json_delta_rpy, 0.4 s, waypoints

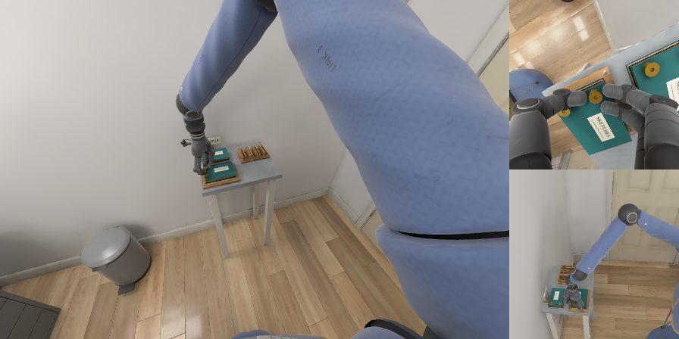R 808 143 45, 0 1 -100, 95 -32 0, 22, tips 0 -23 159, 15 22 160, -15 22 160. Base. Camera 141 -12 589, 75 -10 -65, -13 -99 0

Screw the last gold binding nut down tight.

{"arm": {"position": {"x": 0.1, "y": 0.0, "z": -0.1}, "rotation": {"roll": 0.0, "pitch": 0.0, "yaw": -0.2}, "grip": 0.07, "thumb": {"thumb_x": 0.0, "thumb_y": 5.0, "thumb_z": 0.0}, "index": {"index_x": 0.0, "index_y": -7.2, "index_z": 0.1}, "middle": {"middle_x": 0.0, "middle_y": -7.2, "middle_z": 0.1}}, "base": {"forward": 0.0, "left": 0.1, "turn_left": 0.0}}
